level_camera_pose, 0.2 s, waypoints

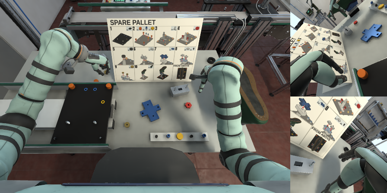R 251 465 336, 0 100 0, 34 0 94, 81, tips 13 -10 103, 18 89 104, 3 90 105. L -180 450 372, 0 100 0, -93 0 -36, 1, tips 13 -30 104, 13 -49 105, 6 -37 59. Base. Head 0 54. Camera 586, 0 87 49, 100 0 0
R563616334500600500534500594081t500500500i500500500m500500500 L455612343500600500407500464001t500500500i500500500m500500500 B500500500 E500500

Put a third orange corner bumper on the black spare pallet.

L451608355500600500414500450022t500515500i499485500m500500502
